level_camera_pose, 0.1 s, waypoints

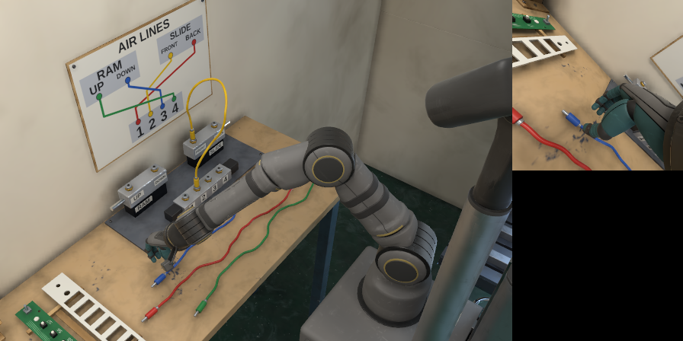R -222 993 758, -3 100 -2, -79 -1 62, 28, tips 13 19 104, 18 60 105, 3 60 106. Base. Camera 1900, 0 68 73, 100 0 0
R444748440497600498421499562028t500500500i500500500m500500500 B500500500

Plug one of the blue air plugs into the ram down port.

R444748439497600497421499562028 B500499500
